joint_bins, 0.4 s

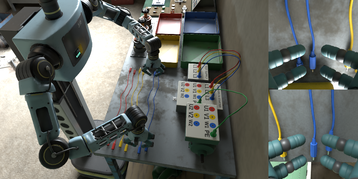R joints 22 48 -46 108 49 -88 42, 397 -233 25, -1 0 -100, 100 2 -1, 20, tips 19 -18 109, 19 18 109, -19 18 109, -19 -18 109. L joints 26 49 -51 109 50 -87 45, 397 222 25, 0 0 -100, -100 4 0, 20, tips 19 18 109, 19 -18 109, -19 -18 109, -19 18 109. Torso joints 783. Base. Camera 539 -645 894, -20 63 -75, 97 20 -9

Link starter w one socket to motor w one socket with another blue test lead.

127 126 127 125 125 131 129 46 128 128 128 128 128 128 128 128 128 128 128 128 127 127 127 124 126 131 127 45 128 128 128 128 128 128 128 128 128 128 128 128 128 128 128 128
